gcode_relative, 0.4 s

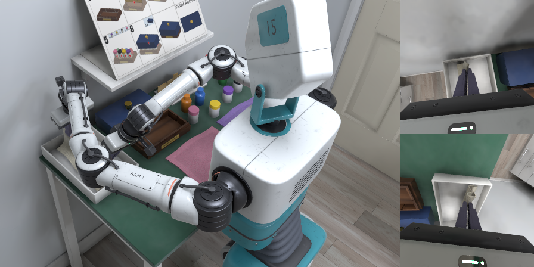R 517 169 106, 43 20 -88, 0 97 23, 5. L 702 164 106, 35 -7 -93, -6 -100 5, 4. Base. Camera -265 753 1194, 42 -58 -70, -76 -64 8

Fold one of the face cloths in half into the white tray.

T1 G91 G1 X-1.7 Y-26.0 Z-23.4 A-1.5 B0.3 C-0.2 S3.9
T2 G91 G1 X-1.3 Y-26.1 Z-23.2 A-1.3 B0.1 C-0.2 S0.0
